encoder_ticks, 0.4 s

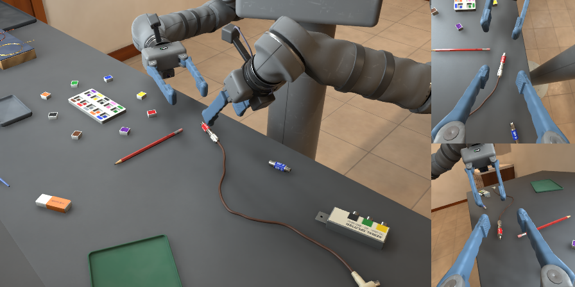R joints -47 -6 36 142 -103 78 -99, 277 -227 81, 78 61 -14, 61 -79 -1, 57. L joints 61 13 -70 102 124 -98 156, 347 -130 87, -42 -47 -78, -71 71 -5, 56. Camera 1094 23 587, -78 -18 -61, -22 98 -1
1514,1975,2454,3664,874,2940,923,57,2741,2202,1255,3204,3460,928,3818,56

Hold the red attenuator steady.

1504,1969,2392,3660,835,2930,896,57,2761,2141,1209,3145,3468,891,3811,56
